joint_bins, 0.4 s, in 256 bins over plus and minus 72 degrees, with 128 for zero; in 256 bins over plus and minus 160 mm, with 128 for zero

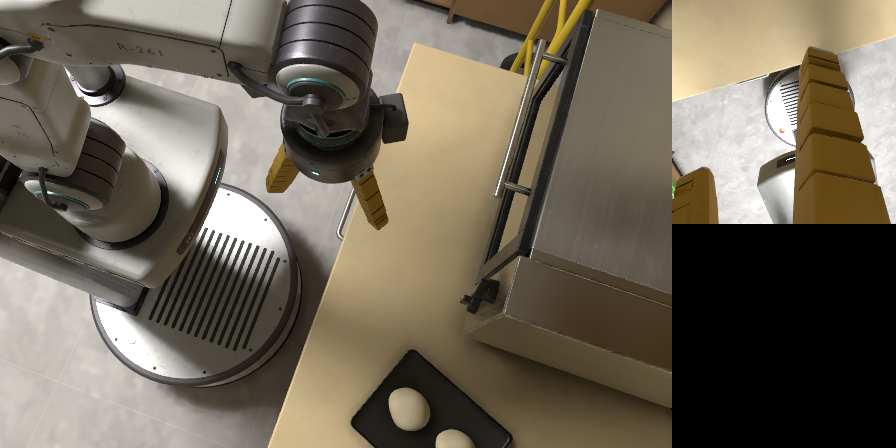R joints -9 6 88 85 10, 396 56 344, 3 0 -100, -1 -100 0, 96. Torso joints 541. Camera 473 -157 955, -9 26 -96, 94 33 0

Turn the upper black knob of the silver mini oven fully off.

131 123 146 91 131 166 128
